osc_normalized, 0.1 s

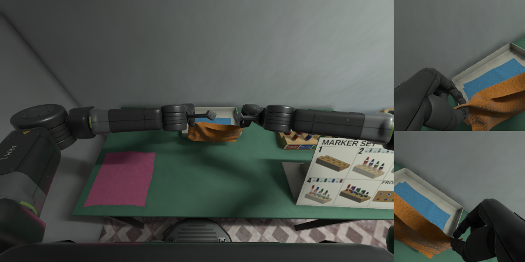R 484 -189 193, 15 9 -99, 99 3 15, 0, tips 15 39 123, 17 53 124, 6 45 62, -10 43 56, -22 42 51. L 488 18 193, 15 -14 -98, -99 2 -15, 0, tips 17 -40 123, 19 -54 124, 6 -45 63, -10 -43 56, -22 -41 51. Base. Head 0 52. Camera 68 -1 677, 61 0 -79, 0 -100 0

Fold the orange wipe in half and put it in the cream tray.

[0.051, 0.010, 0.008, -0.013, -0.019, 0.007, 1.00, 0.000, 0.000, 0.000, 0.000, 0.000, 0.000, 0.000, 0.000, 0.000, 0.000, 0.000, 0.000, 0.000, 0.000, 0.000, 0.052, 0.010, 0.005, -0.002, -0.019, 0.005, 1.00, 0.000, 0.000, 0.000, 0.000, 0.000, 0.000, 0.000, 0.000, 0.000, 0.000, 0.000, 0.000, 0.000, 0.000, 0.000, 0.000, 0.000, 0.000, 0.000, 0.000]
